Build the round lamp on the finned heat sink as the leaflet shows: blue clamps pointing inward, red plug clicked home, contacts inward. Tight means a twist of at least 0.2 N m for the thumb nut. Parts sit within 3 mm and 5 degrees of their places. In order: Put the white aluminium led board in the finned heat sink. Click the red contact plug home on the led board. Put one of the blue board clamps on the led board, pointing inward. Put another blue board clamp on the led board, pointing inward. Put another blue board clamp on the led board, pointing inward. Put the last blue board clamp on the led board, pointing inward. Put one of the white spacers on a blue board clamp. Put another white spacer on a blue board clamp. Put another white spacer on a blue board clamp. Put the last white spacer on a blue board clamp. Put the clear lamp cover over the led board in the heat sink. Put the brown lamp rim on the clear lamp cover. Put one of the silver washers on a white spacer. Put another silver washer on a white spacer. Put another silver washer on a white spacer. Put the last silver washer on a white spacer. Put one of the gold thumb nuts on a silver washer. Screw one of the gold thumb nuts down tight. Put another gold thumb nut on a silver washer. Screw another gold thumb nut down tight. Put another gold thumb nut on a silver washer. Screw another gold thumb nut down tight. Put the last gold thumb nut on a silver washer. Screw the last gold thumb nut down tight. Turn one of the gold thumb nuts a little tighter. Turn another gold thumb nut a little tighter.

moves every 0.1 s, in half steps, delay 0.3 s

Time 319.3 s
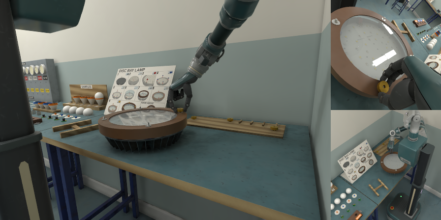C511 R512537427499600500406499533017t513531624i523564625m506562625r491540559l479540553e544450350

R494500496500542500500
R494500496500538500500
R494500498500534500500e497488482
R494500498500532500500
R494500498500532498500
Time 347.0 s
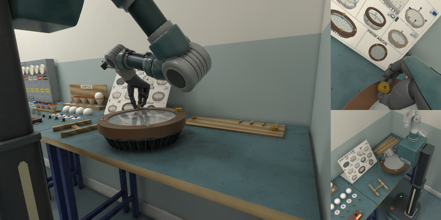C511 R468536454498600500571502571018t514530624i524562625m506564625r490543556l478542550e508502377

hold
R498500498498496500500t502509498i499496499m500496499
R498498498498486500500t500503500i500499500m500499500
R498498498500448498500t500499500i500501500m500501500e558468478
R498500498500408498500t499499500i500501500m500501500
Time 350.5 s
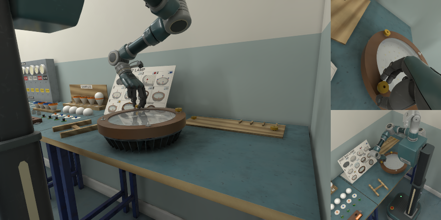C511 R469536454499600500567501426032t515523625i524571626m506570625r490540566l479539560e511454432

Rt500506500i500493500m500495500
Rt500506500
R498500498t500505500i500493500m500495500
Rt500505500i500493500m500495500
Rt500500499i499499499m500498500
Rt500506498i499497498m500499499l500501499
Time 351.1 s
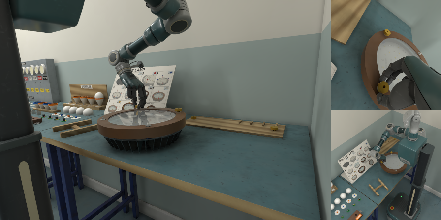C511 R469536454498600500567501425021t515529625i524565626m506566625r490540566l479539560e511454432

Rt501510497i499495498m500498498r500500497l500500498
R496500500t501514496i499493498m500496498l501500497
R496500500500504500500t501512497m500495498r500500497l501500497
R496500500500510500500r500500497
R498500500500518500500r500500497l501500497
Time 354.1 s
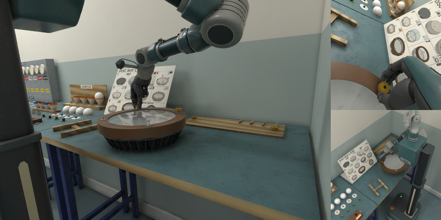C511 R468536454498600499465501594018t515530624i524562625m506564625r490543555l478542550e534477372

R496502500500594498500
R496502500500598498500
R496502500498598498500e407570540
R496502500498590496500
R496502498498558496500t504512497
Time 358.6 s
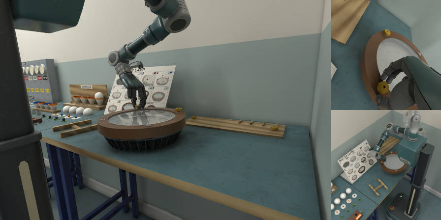C511 R469536454499600499567500426032t515523625i523570626m506570625r490540566l479539560e510452433

Rt500505500i500493500m500494500
Rt500501499i500497499m500499499
R496500500t500505498i499496498m500498498r500500499l500500499
Rt500509497i499494497m500496497r500500497l500500497
Rt500512497i499493498m500494498l501500497
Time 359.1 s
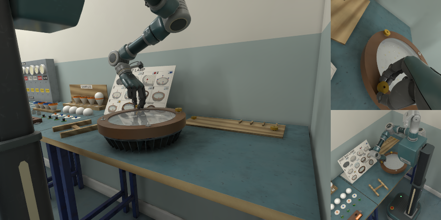C511 R469536454499600499567500425020t516529625i524563627m507564626r490540566l479539560e510452433

R496498500500504500500r500500497
R496498500500510500500r500500497l501501498
R498498500500520500500m499494498l500500498
R498500500500532500500r500500497l500500498
R498500498500566500500r500500497l500500498
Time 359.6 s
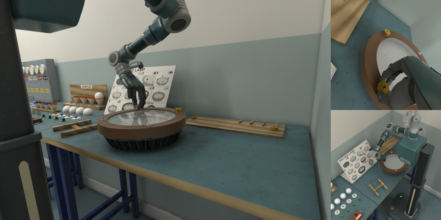C511 R469536454499600499565500424018t516531624i524563626m507565625r490540563l479539557e510453433

R498500498500598500500t502509498l500501498e530526466
R498502498500612500500i498493498r500501497l500501498
R498502498500614500500e545522447
R498502498500616500500
R498502500500616500500t502511497r499501499l500501498e555516427
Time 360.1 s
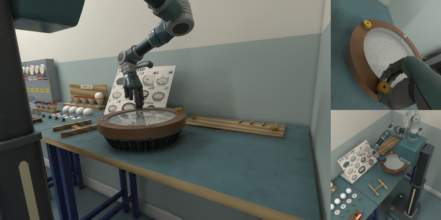C511 R469536454499600499512499401018t515531624i524563626m506564625r491540559l479540553e517458426

R498502498500616500500
R498502498502614500500e556510409
R498502498502610500500r500502499
R496502498500604500500e541500414
R496502500500592500500
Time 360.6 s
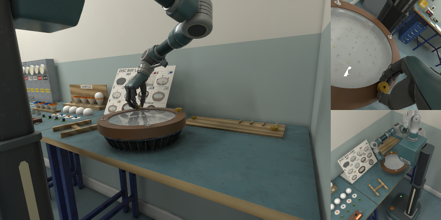C511 R469537454500600499418499443018t515530624i524562626m506564625r490541557l478542551e531462406

R496502500502580500500
R496502498502572500500
R496502498500566500500
R498502500500564500500
R498502498500564500500
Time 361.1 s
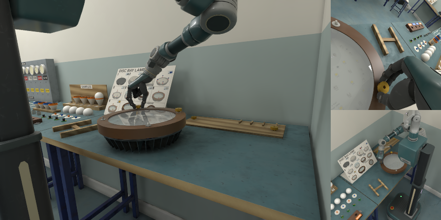C511 R469537454500600499403500525018t515530624i524562626m506563625r490543556l478542551e539461388

R496502498500562500500
R496502498500560498500
R496502498500562498500
R496502500500564498500
R496502500500566500500
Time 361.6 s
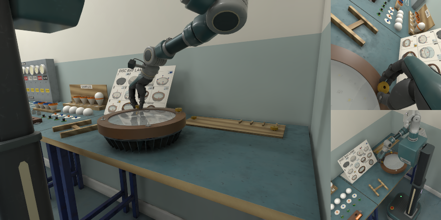C511 R468537454499600499434500575018t515530624i524562626m506563625r490543556l478542551e539467378

R496502500500570500500
R496502500500578498500e454564495
R496502500498586498500
R496502500498594498500
R496502500498600498500e418578533
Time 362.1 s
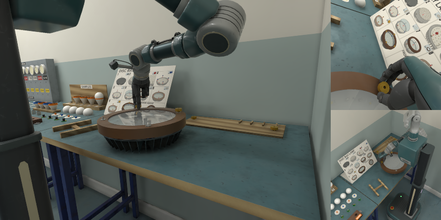C511 R468537454498600499489500599018t515530624i524562626m506564625r490543556l478542551e530483372

R496502500498600498500
R496502498498592498500
R494500498498558498500
hold
R496502498498504498500t504511497m500495498
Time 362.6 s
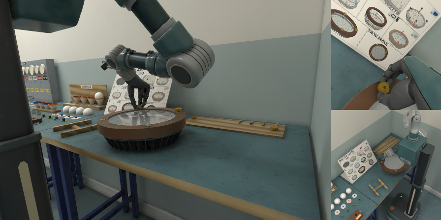C511 R468536454498600500569502572018t514530624i524562626m506564625r490543556l478542551e508502379

hold
Rt503507498i499496499m500497499
R496500498500494500500t500502500i500498500m500499500
R498500498500484500500t499499500i500500499m500501500e522486495
R498500498500448500500t499498500i500501500m500501500
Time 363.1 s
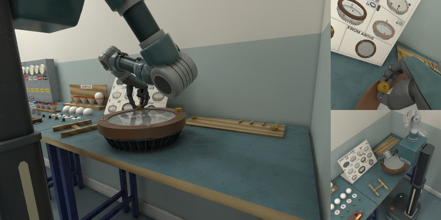C511 R468536454499600500581501559018t515530624i524562626m506564625r490543556l478542551e505503381

R498500500500408500500t499498500i500501500m500502500
R500500498500388500500t499498500i500502500m500502500e603416456
R500498498500386500500t500495500i500507500m500505500r500499501l500499501
R498498500500392502500i499507499m500504500r500499502
R498498502502398502500i500505499r500498506l500499504e566410498
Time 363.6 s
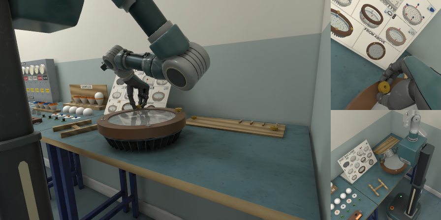C511 R468537454499600499544501590023t515528624i524565626m506566625r490543556l478542551e521492374

R500496502502408502500i500501500r500499504l500499504
R500496502502416502500i500499500r500499507l501499506
R498498502500424502500
R500498502500430500500r500499504l501499504
R498496502502434500500l500500502
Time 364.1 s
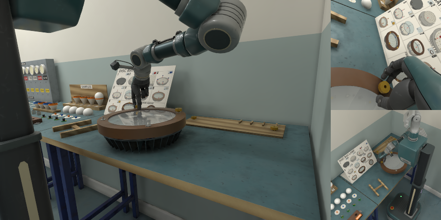C511 R468537453500600499454501589033t515523624i524572625m506570625r490541561l478540555e537470376

R498498502502436502500
R498500502500434500500
R498498502500428500500
R496498500500416500500
R496498500500404500500
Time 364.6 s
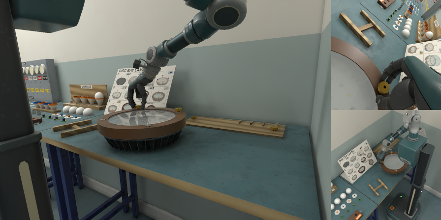C511 R469537454499600499411500545032t515523624i523571625m506570625r490540566l478539559e540458388

R494498500500392500500
R494498502500386500500e452500593
R496498500500386500500
R496498500500386500500e444486589
R498500498500384498500
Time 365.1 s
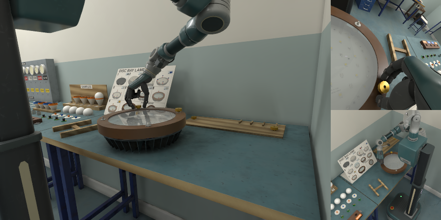C511 R469537454499600500408499461032t515523624i523571625m506570625r490540566l478539559e531460407

R498500500502384498500
R498500500502384498500e446480563
R498500498502384498500
R498500500502384496500
R498500500502392498500e466472536
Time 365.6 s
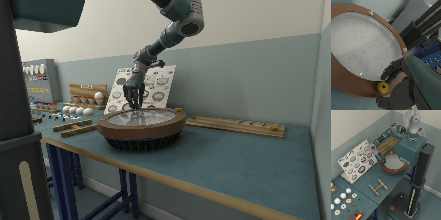C511 R469537454498600500489499401032t515523624i523571625m506570625r490540566l478539559e517456426

R496498500500432498500
hold
hold
hold
R498500500500500500500t500505500i500496500m500495500
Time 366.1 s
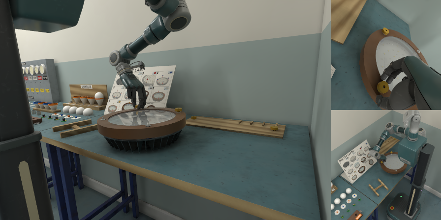C511 R469536454499600499567500425032t515523624i523571625m506570625r490540566l478539559e510451434

R498502500
R498502500500504500500t500505500i500496500m500495500
R498500500500510500500t500504500i500495500m500495500
R498498500500520500500t500504500m500495500
R498500500500534500500t500504500i500495500m500500499
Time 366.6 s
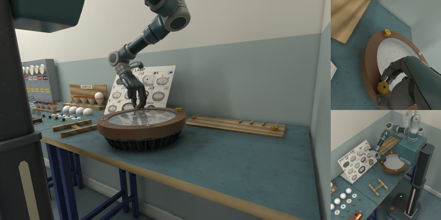C511 R469537454499600499567500425025t515527624i523567625m506566625r490540566l478539559e510451434

R498502500500566500500t500501500i500499500m500497499
R498502500500598500500t501505498i500498499m500495498r500500499e530524468
R500502498500614500500t502509497i499496498m500492497r500500497l501500497
R500502500500618500500t502508498m500494498
R498500498500616500500t501508498r500500497e554518435
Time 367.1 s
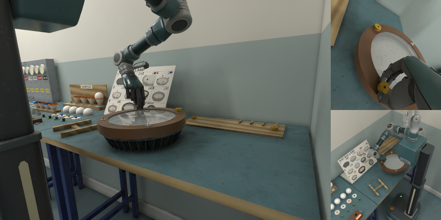C511 R469537454499600499533500405020t515530625i524564626m506565626r490540566l478539559e514455429

R498500498500616500500t501509498i499495499m500494498r500500497l501500498
R498500500500616500500t501510497l500500498e557510417
R498500500500616500500r500500497l500500498
R498500500500612500500r500500497l500500498e550502411
R498500498502604500500l500501498
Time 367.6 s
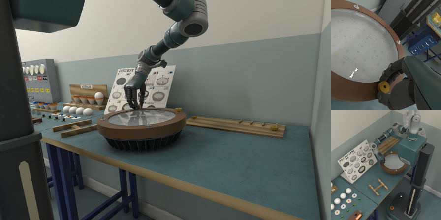C511 R469537454500600499432499427018t515531624i524564625m506564625r490540561l479539556e528460412

R498500498502590500500
R496500500500580502500t502509498r500501498l500501498e524492443
R496500500500570500500
R498500500500564500500
R498500500500564500500r499502499l500501499
